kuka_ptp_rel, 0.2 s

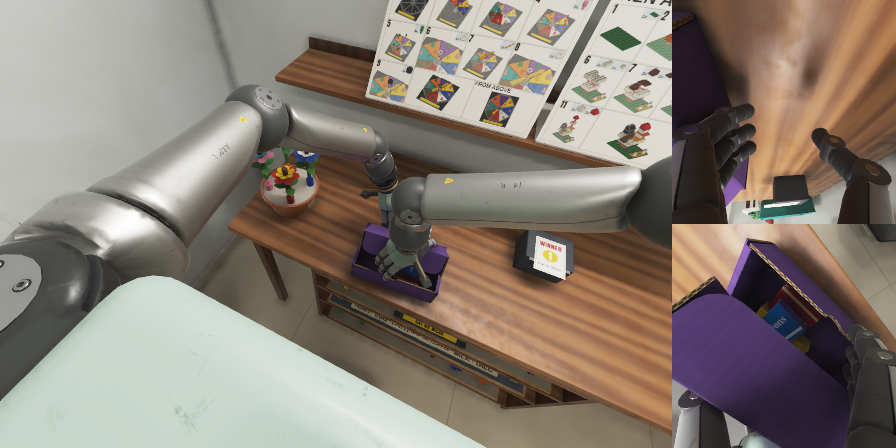R joints 93 -1 -119 95 -67 -19 48, 515 21 873, 34 -7 -94, -69 65 -31, 126, tips 0 -77 145, 23 74 147, 0 75 147, -23 73 147. L joints 84 17 -124 60 -31 20 -34, 674 76 816, 13 -40 -91, 99 4 12, 60, tips 0 39 145, 23 -39 147, 0 -38 147, -23 -38 147. Torso joints 787. Base. Camera 122 33 1504, 52 26 -81, 44 -90 0

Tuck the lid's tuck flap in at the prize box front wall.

R: PTP_REL {A1 -0.68, A2 1.64, A3 0.82, A4 1.04, A5 0.86, A6 -0.06, A7 1.59}
R: GRIP(119.8)
L: PTP_REL {A1 -0.01, A2 -0.04, A3 -0.01, A4 -0.06, A5 -0.01, A6 0.03, A7 0.00}
L: GRIP(60.0)
L: SET_index({index_x 0.0, index_y 1.1, index_z -1.0})
